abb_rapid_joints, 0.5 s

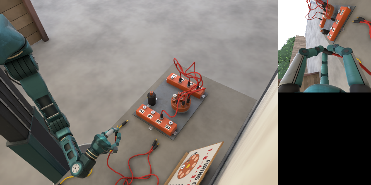R joints 67 9 82 108 -107 107, 389 -154 244, 62 69 -38, -38 -15 -91, 14, tips 0 -12 153, 15 9 153, -15 9 152. Torso joints 814. Base. Camera 493 -705 1180, 4 64 -77, 99 -15 -8
MoveAbsJ [66.8,9.4,81.5,108.3,-106.7,106.6], vmax, fine, tool0;
g_MoveTo 14.5;
Set_thumb [0.0,-12.1,152.7];
Set_index [15.1,8.7,152.6];
Set_middle [-14.8,8.5,152.2];
Set_torso [814.0];
Set_base [0.0,0.0,0.0];

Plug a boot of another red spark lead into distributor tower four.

MoveAbsJ [74.1,11.0,86.2,121.2,-100.3,120.1], vmax, fine, tool0;
g_MoveTo 0.0;
Set_thumb [0.0,-12.0,152.6];
Set_index [2.7,3.5,147.0];
Set_middle [-3.0,1.9,145.9];
